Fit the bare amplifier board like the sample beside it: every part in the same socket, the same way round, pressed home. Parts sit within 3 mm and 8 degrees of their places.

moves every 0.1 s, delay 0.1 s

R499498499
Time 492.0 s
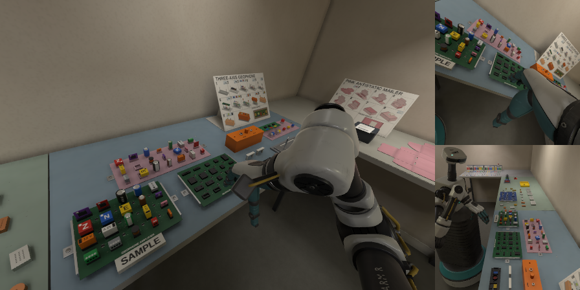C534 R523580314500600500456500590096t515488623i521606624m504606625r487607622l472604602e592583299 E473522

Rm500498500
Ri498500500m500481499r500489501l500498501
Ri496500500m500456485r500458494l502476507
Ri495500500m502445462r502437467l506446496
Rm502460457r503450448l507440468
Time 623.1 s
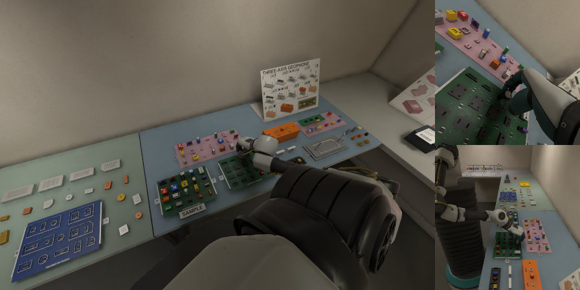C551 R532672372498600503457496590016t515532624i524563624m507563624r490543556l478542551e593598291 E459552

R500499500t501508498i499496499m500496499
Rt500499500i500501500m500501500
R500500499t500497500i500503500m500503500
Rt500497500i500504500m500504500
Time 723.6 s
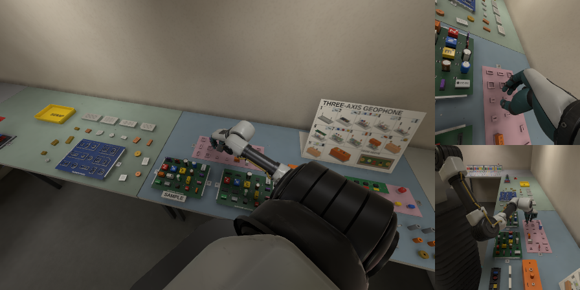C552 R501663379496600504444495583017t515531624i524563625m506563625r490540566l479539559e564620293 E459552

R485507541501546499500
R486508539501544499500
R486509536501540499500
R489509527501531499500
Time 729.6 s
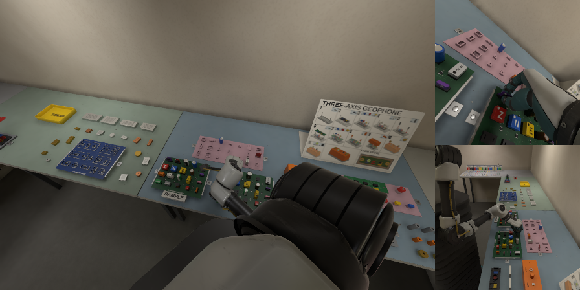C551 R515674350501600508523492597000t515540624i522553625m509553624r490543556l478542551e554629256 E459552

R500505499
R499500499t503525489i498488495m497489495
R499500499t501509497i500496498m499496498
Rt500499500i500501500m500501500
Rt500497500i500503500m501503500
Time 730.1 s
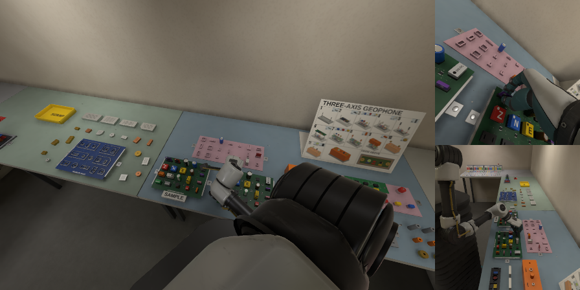C552 R515674349501600506523493597000t515539624i523554625m509554625r490543556l478542551e554629255 E459552

Rt500495500i500504500m501504499
Rt500494500i500506500m499506500r500499502l501498502
Rt500496500i501505500r500498506l501498503
Ri501503500m498503501r500500505l500498505
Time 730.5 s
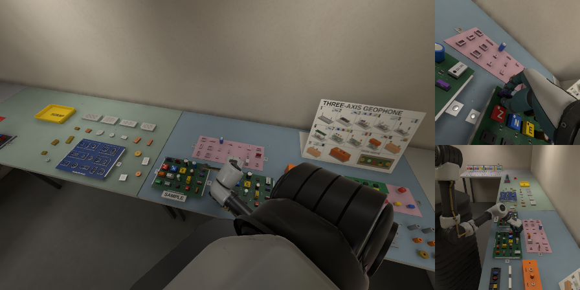C552 R515674349501600506523494597011t515533624i523559625m509560625r490542558l479541552e554629255 E459552

R499496500r500499503
R499485500m499500500r500500502
R499472502t500495500i500505500m499504500r500500502l500500502
R502459508500500498500r500500502
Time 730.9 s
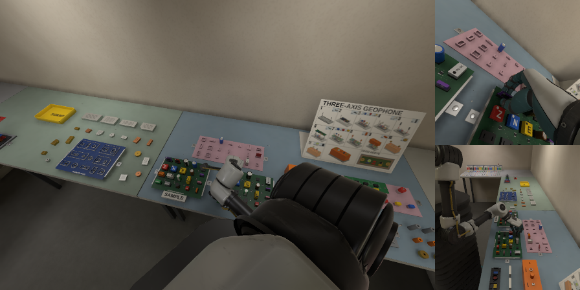C552 R515670349501600506523494597014t515532624i524561625m507561625r490541562l478539557e555629256 E459552

R506456515499500496500r500500502l501500502
R513475528497500492500r500500502
R519500539496501490500m500501500r500500502l501500501
R519520538496502491500r500499501l500500501
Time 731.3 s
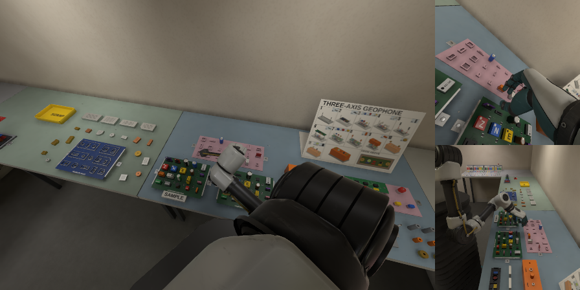C551 R520658358509600504523494597023t515528624i524566625m506565625r490541565l479539559e560627274 E459552

R514529529497501493500
R507527516499500496500
R502520505500500498500
R500511500
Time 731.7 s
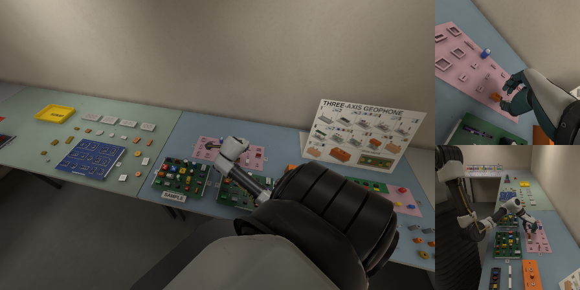C552 R525668368517598499524496597023t515528624i524566625m506566625r490540566l479539560e558627278 E459552

hold
hold
hold
hold
hold
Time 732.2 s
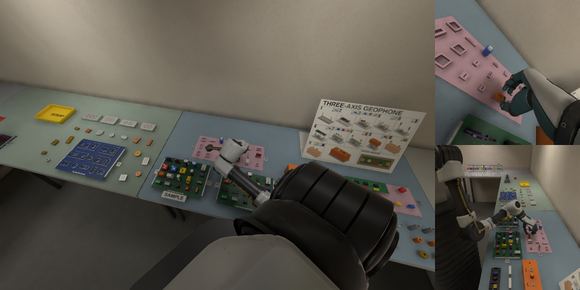C552 R526671368518598500524496597023t515528624i524566625m506566625r490540566l479539560e557627278 E459552

R498499500
hold
hold
hold
R500505500
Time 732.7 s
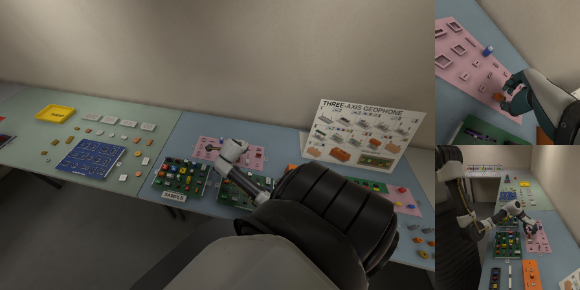C552 R526671368518598500524496597023t515528624i524566625m506566625r490540566l479539560e557627278 E459552

R500511500
R499511499
R499507499t500505500i500496500m500495500
R499503500
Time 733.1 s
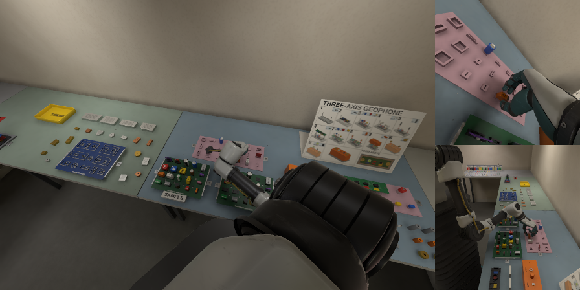C552 R526675368518598500524496597023t515528624i524566625m506566625r490540566l479539560e556628277 E459552

Ri500496500m500495500
Rt500504500i500495500m500495500
Rt500504500m500495500
Rt500504500i500495500m500495500
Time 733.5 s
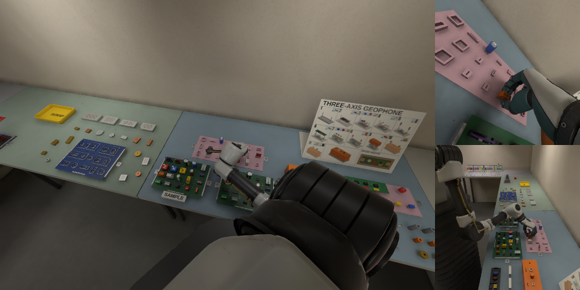C552 R526676369518598500524496597012t515533624i524560625m506559626r490540566l479539560e556628277 E459552

R499499499t500501500i500499500m500499500
Rt501506498i499498499m500498498l500500499
Rt501511496i499497498m500496497r500500497l501500497
Rt501512496i499495498m499494497
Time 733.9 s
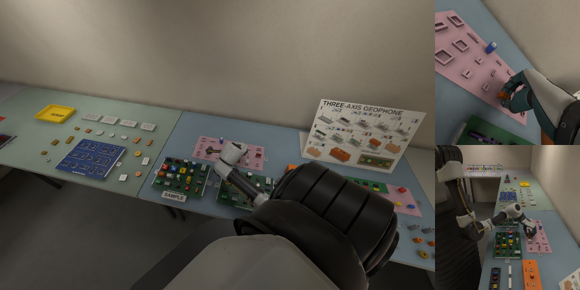C552 R526676369518598500524496597010t515534625i523559625m507558625r490540566l478539559e556628277 E459552

Rr500500497l501501497
R499498500r500500497l501500498
R499497500r500500497l500500498
R499493500i499494498r500500497l500500498
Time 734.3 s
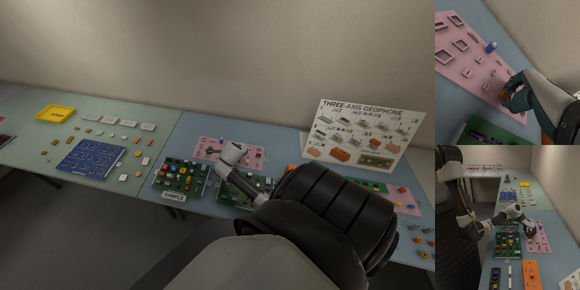C552 R526676369518598500524496597009t515535624i523559625m506558625r490540561l479539555e556628277 E459552

R498488500501498500500
R491484502500487500500r500501497l500501498
R484483505500473500500
R479484505500462500500
